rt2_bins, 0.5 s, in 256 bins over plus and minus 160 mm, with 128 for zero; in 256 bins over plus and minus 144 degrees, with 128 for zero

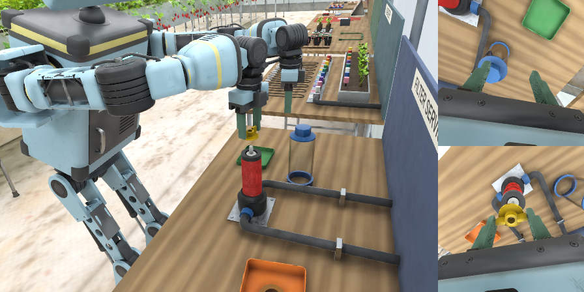R 541 -26 279, -1 0 -100, 36 93 -1, 53. L 605 193 274, -1 0 -100, -16 99 0, 71. Base. Camera 764 -762 648, -35 81 -47, 93 36 -7

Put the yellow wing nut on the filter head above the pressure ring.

0 129 132 128 128 128 131 150 168 104 123 128 128 160 90 128 128 128
